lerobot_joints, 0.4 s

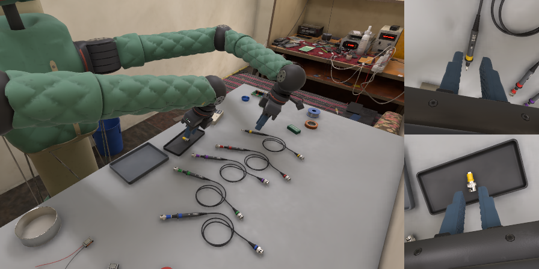R joints 107 -7 -104 89 132 -79 76, 530 334 53, -40 -7 -91, -17 99 0, 20. L joints 100 77 -99 100 108 -102 -125, 652 569 49, -29 -17 -94, 51 -86 0, 24. Torso joints 456. Camera 1078 -99 563, -60 54 -60, 66 75 2
{"right_j1.pos": 107.0, "right_j2.pos": -6.8, "right_j3.pos": -104.3, "right_j4.pos": 89.2, "right_j5.pos": 131.7, "right_j6.pos": -78.7, "right_j7.pos": 76.0, "right_grip.pos": 18, "left_j1.pos": 99.8, "left_j2.pos": 76.5, "left_j3.pos": -98.5, "left_j4.pos": 99.7, "left_j5.pos": 108.2, "left_j6.pos": -102.0, "left_j7.pos": -124.6, "left_grip.pos": 22, "t1.pos": 456.0}

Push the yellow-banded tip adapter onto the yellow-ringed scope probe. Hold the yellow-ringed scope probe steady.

{"right_j1.pos": 106.5, "right_j2.pos": -6.9, "right_j3.pos": -104.6, "right_j4.pos": 89.6, "right_j5.pos": 131.3, "right_j6.pos": -78.5, "right_j7.pos": 76.0, "right_grip.pos": 18, "left_j1.pos": 99.1, "left_j2.pos": 76.8, "left_j3.pos": -98.6, "left_j4.pos": 99.6, "left_j5.pos": 108.2, "left_j6.pos": -101.1, "left_j7.pos": -123.7, "left_grip.pos": 22, "t1.pos": 456.0}
